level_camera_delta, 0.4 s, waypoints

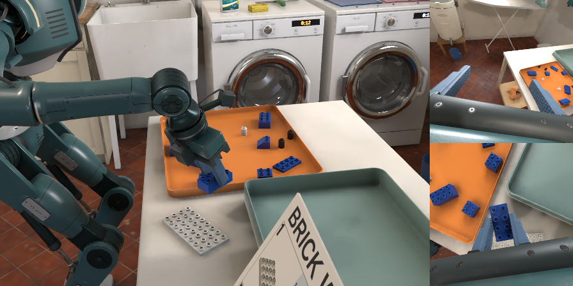R -21 429 706, 29 91 28, 69 0 -73, 30. L -98 132 1437, 83 50 -26, -32 4 -95, 110. Base. Camera 510, -2 46 89, 100 5 0

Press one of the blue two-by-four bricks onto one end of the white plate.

R488510410500510501470 L500500500 B500500500
